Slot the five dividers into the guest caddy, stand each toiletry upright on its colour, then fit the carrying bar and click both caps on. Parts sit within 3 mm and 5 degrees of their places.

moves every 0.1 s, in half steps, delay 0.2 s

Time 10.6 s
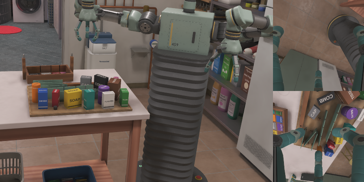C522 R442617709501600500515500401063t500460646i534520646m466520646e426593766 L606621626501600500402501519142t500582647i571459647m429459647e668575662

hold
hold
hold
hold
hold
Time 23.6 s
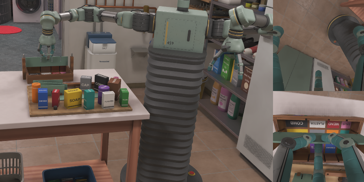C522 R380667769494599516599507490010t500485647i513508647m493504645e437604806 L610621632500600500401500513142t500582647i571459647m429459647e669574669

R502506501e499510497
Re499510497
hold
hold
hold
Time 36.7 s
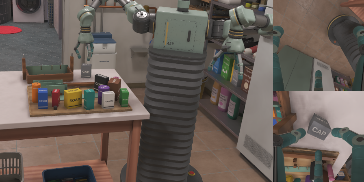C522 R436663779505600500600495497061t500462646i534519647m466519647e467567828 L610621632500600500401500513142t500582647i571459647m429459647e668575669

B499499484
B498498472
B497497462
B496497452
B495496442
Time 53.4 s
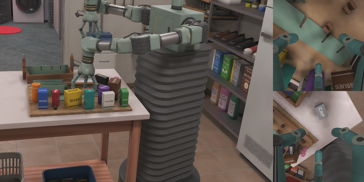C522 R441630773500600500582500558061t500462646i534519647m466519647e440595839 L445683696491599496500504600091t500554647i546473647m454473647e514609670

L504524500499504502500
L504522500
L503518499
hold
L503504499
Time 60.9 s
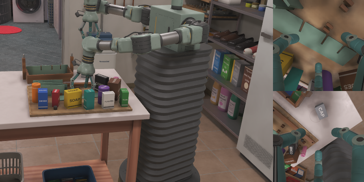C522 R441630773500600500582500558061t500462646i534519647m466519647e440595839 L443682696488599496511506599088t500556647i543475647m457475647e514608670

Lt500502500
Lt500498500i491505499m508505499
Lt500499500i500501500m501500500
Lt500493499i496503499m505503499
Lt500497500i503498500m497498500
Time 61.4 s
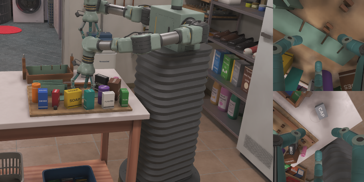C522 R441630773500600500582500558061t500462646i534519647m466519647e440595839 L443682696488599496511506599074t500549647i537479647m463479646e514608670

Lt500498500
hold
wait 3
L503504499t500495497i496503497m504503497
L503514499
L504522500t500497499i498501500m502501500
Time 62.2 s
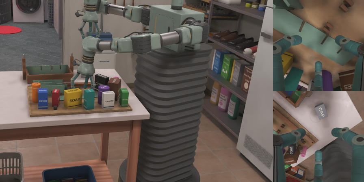C522 R441630773500600500582500558061t500462646i534519647m466519647e440595839 L443682696488599496511506599076t500546646i539477646m461477646e514608670

L504524500t500496499i495503499m505503499
L504520500t500500499i499500500m500499500
L504516500t500497500i496502499m504502499
L504512502t500497500i496502499m504502499
L504510502
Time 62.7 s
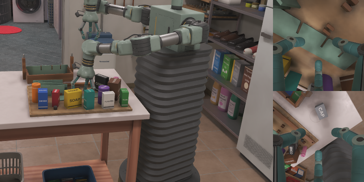C522 R441630773500600500582500558061t500462646i534519647m466519647e440595839 L443687696488599496511506599063t500540643i534480644m466480644e514612671

Lt500499499i498501499
L503500499
hold
Lm501501499
Lt500499500
hold
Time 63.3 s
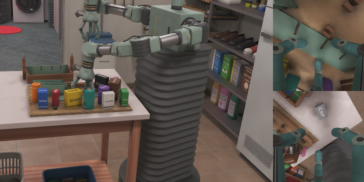C522 R441630773500600500582500558061t500462646i534519647m466519647e440595839 L443689696488599496511506599056t500537643i530482643m470482643e514613671

Li500500499
hold
Lt500499499
hold
Lt500499498i499501499m501501498
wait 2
Lt500498499i500500499
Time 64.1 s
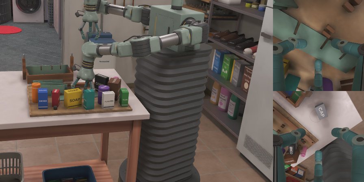C522 R441630773500600500582500558061t500462646i534519647m466519647e440595839 L443689696488599496511506599055t500537641i529483641m470482641e514613671

hold
Li500500499m502502499
Lm502503498
Lt500498499
Li499500499
hold
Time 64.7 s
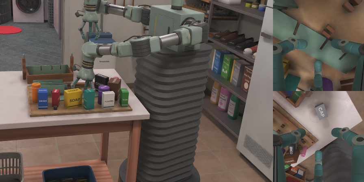C522 R441630773500600500582500558061t500462646i534519647m466519647e440595839 L443689696488599496511506599055t500537641i529483640m470481641e514613671

Lt500497498
hold
L504496502
L504494502
L504490500
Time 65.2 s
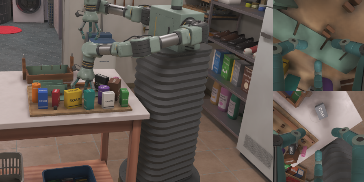C522 R441630773500600500582500558061t500462646i534519647m466519647e440595839 L443689696488599496511506599055t500537640i528484639m469481640e514613671

L504486500
L503480499e499500502
L503476499
L503470499
L504470500
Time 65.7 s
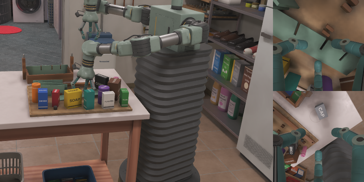C522 R441630773500600500582500558061t500462646i534519647m466519647e440595839 L443686696488599496511506599055t500537640i528484639m469481640e514612671

L504476500
Li500500499m503504498
hold
hold
L495498504500488500500
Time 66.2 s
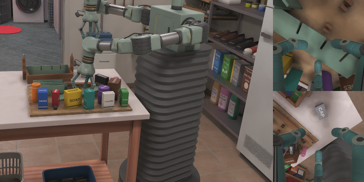C522 R441630773500600500582500558061t500462646i534519647m466519647e440595839 L444683696488599496511506599055t500537640i528484638m469481640e514609670

L486496509500474500500
L482496513500464500500
L483496516499462502500
L484498517499464502500
L487498516500464500500
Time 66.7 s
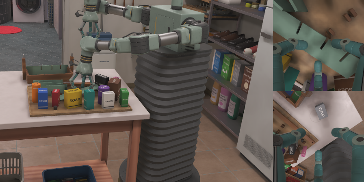C522 R441630773500600500582500558061t500462646i534519647m466519647e440595839 L440682698489599493493506600055t500537640i528484638m469481640e511610675

L487500516500464500500
L490502515500464500500
L494506511499476502500
L500510504499488502500
hold
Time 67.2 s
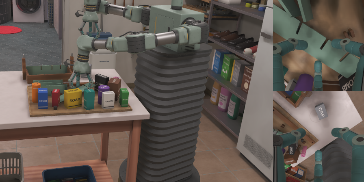C522 R441630773500600500582500558061t500462646i534519647m466519647e440595839 L437683701491599491467506594055t500537640i528484638m469481640e507611682

hold
L503498499500500500500
hold
hold
L504500500t500497499m502503499
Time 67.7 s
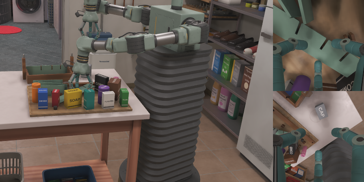C522 R441630773500600500582500558061t500462646i534519647m466519647e440595839 L437685701491599490466506594055t500537640i528484638m469481640e507612682

Lt500499500m501501500
L504500500t500501501i501500501m499500501
Lt500502502i502499503m498499503
L504496500t500504504i503498505m497498505
L504492500t500508506i507496507m493496505
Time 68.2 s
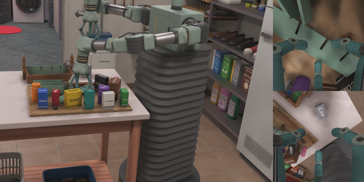C522 R441630773500600500582500558061t500462646i534519647m466519647e440595839 L437685701491599490466506594057t500538641i529483639m468480641e507612682

L504488500t500516506i514492506m487493504
L504486500t500512503i513493503m490495502
L505484498503494499500t500506500
L507484499506488497500i505497500
L510488498509478496500m499500500
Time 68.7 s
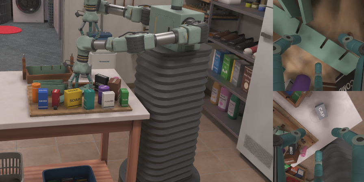C522 R441630773500600500582500558061t500462646i534519647m466519647e440595839 L437684701491599490465506593088t500554647i544475647m455474647e507611682

L511492501512472495500m499500500
L513496500513466493500
L513496500514466491500
L513498500514466491500
L512498502512466490500
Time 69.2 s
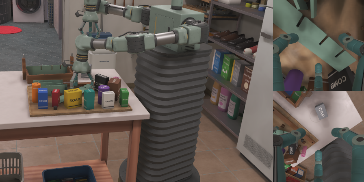C522 R441630773500600500582500558061t500462646i534519647m466519647e440595839 L439682701497600498446500584091t500553647i546473647m454474647e507611682

L513498500512466490500
L513498500510466489500
L513498500509470491500
L511496501506476492500
L509496500505486496500
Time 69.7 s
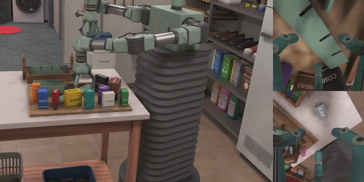C522 R441630773500600500582500558061t500462646i534519647m466519647e440595839 L441683702504600507426499567091t500553647i546473647m454474647e507613683

hold
hold
hold
L504504502
L502512501
L502520501
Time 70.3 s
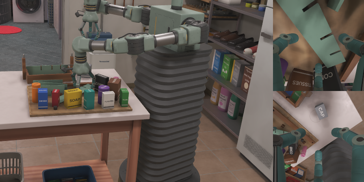C522 R441630773500600500582500558061t500462646i534519647m466519647e440595839 L441683702506599509422499563091t500553647i546473647m454474647e507613683

L502518501498502499500
L504512500
hold
hold
hold
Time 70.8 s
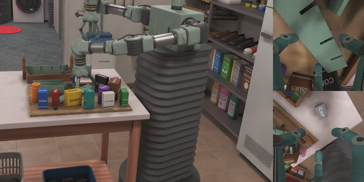C522 R441630773500600500582500558061t500462646i534519647m466519647e440595839 L441686702507599508423500563091t500553647i546473647m454474647e506615685

Lt500490500i494503500m505503500
Lt500488500
hold
Lt500493500i497502500m503502500
Lt500490499i496505499m504504499
Lt500487498i496506499m506505499
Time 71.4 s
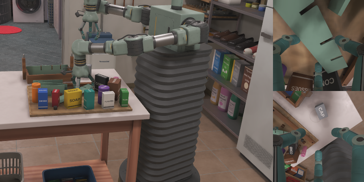C522 R441630773500600500582500558061t500462646i534519647m466519647e440595839 L441686702507599508423500563080t500545647i542474647m458475647e506615685

Lt500486497i495508499m506507499
Lt500485497i495509499m507509499
Lt500485497i494511499m506511499
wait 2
L504474500
L506450501
L512420499
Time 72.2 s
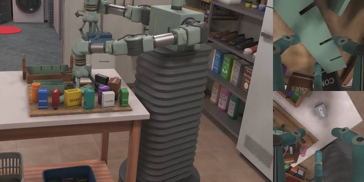C522 R441630773500600500582500558061t500462646i534519647m466519647e440595839 L441686702507599508423500563077t500543647i541475647m459475647e506615685

L522404498
L534396495499498502500e521446452
L549398492e528450442
L572412488497498501500
L592426485497498501500
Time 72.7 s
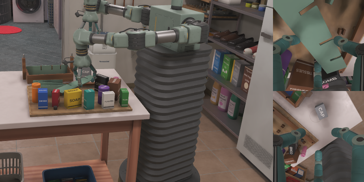C522 R441630773500600500582500558061t500462646i534519647m466519647e440595839 L444668702506600508422500563077t500543647i541475647m459475647e510603675

L610450483496496503500
L620470482496496503500
L627488481496496503500
L628498479495496502500
L630504480
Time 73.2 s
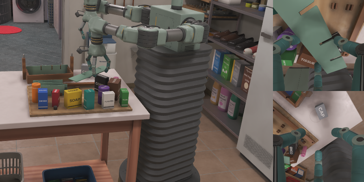C522 R441630773500600500582500558061t500462646i534519647m466519647e440595839 L465656698503600505421499561077t500543647i541475647m459475647e525598656

L630508480496496500500
L628508479496496503500
L623508481496496503500e582516448
L605506485497498501500e571518460
L579506487498498499500
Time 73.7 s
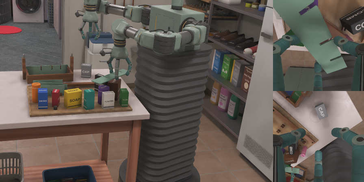C522 R441630773500600500582500558061t500462646i534519647m466519647e440595839 L493657694500600501419500559077t500543647i541475647m459475647e544600642

L545502492498498499500
L520500497
hold
hold
L502498501
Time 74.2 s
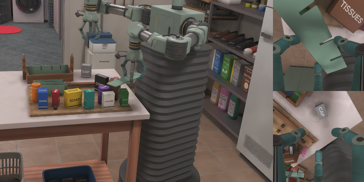C522 R441630773500600500582500558061t500462646i534519647m466519647e440595839 L506658692500600500418500558077t500543647i541475647m459475647e551602638

hold
hold
hold
L502500501
hold
hold
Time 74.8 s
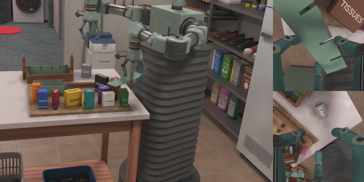C522 R441630773500600500582500558061t500462646i534519647m466519647e440595839 L506658692500600500418500558077t500543647i541475647m459475647e551602638

hold
L498492504505500507500
L495486506510500515500
L488480510516500524500
L485476512519500528500
L484476514522500532500
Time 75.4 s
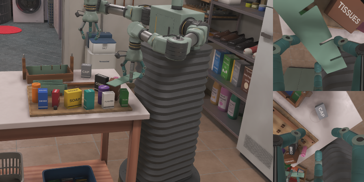C522 R441630773500600500582500558061t500462646i534519647m466519647e440595839 L505658693495600504418494557077t500543647i541475647m459475647e554603637

L483476516522500532500
L483476516522500532500
L481476515522500532500
L481476515523500533500
L481476515523500533500
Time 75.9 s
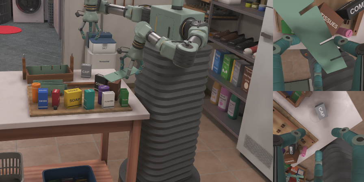C522 R441630773500600500582500558061t500462646i534519647m466519647e440595839 L500652696472594519423466554077t500543647i541475647m459475647e564610634

L481476515523500530500
L481476515523500530500
L480478517522500532500
L480478517523500533500
L480478517522500532500
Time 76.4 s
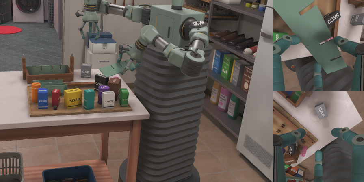C522 R441630773500600500582500558061t500462646i534519647m466519647e440595839 L494647700451580535434440546077t500543647i541475647m459475647e573620633

L481476515522500532500
L480476517522500532500
L480478517523500533500
L480478517523500533500
L480478517522500532500
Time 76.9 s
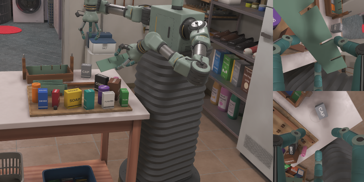C522 R441630773500600500582500558061t500462646i534519647m466519647e440595839 L489642704434559547452419534077t500543647i541475647m459475647e580630635

L480478517522500532500
L480478517522500532500
L480478517523500533500
L480478517524500531500
L479480518523500530500
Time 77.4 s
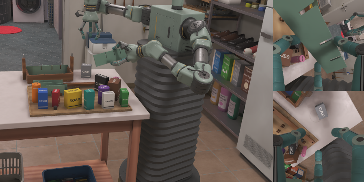C522 R441630773500600500582500558061t500462646i534519647m466519647e440595839 L483637708423533555473406519077t500543647i541475647m459475647e585642640

L480480517522500532500
L483482516519500528500
L486484513516498522500
L492488507509498514500
hold
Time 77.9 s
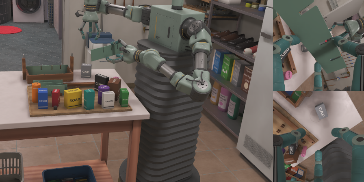C522 R441630773500600500582500558061t500462646i534519647m466519647e440595839 L478632711419505558496400503077t500543647i541475647m459475647e585653647

L502496501501500503500
hold
hold
R506486492500492500500t500504501i496498500m504498500
R512474481500484500500t500511501i489494500m511494500
